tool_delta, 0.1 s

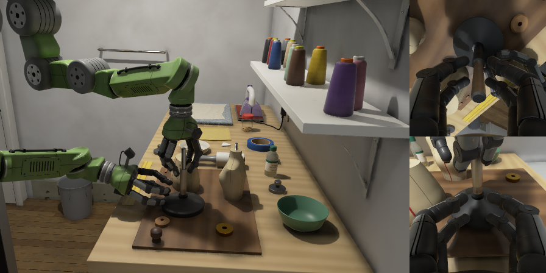R -95 453 827, 96 29 -5, -5 0 -100, 25, tips 18 -21 146, 18 21 147, -18 21 147, -18 -21 147. L -54 385 839, 0 100 0, -84 0 -55, 25, tips 19 21 147, 18 -20 146, -18 -20 147, -18 20 146. Base. Camera 1410, 1 33 94, 100 -4 0

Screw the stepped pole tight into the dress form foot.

R498501501500500500500t500500500i500499499m500500501r500500501 L503508501500500444496t500496499i500502500m500503500r500498500 B500500500
